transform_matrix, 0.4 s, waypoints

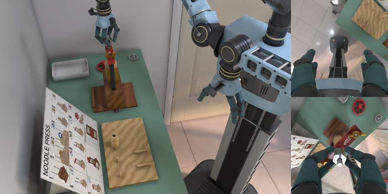R 261 -617 361, -3 1 -100, -99 -16 3, 22, tips 19 -19 131, 19 19 131, -19 20 131, -19 -20 131. L 286 -12 412, 0 0 -100, 0 -100 0, 112, tips 19 66 131, 19 -66 131, -19 -66 131, -19 66 131. Base. Camera 906 263 1083, -50 -50 -71, -71 70 1
right matrix: 0.159 -0.987 -0.029 0.261 -0.987 -0.160 0.012 -0.617 -0.016 0.027 -1.000 0.361; gripper: 0.022; thumb: 0.019 -0.019 0.131; index: 0.019 0.019 0.131; middle: -0.019 0.020 0.131; ring: -0.019 -0.020 0.131
left matrix: 1.000 0.000 -0.002 0.286 0.000 -1.000 0.000 -0.012 -0.002 0.000 -1.000 0.412; gripper: 0.112; thumb: 0.019 0.066 0.131; index: 0.019 -0.066 0.131; middle: -0.019 -0.066 0.131; ring: -0.019 0.066 0.131
base: 0.000 0.000 0.000

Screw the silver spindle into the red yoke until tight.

right matrix: 0.926 -0.375 -0.034 0.260 -0.375 -0.927 0.012 -0.618 -0.036 0.001 -0.999 0.361; thumb: 0.018 -0.020 0.131; middle: -0.019 0.019 0.131
left matrix: 1.000 0.000 -0.002 0.286 0.000 -1.000 0.001 -0.014 -0.002 -0.001 -1.000 0.412
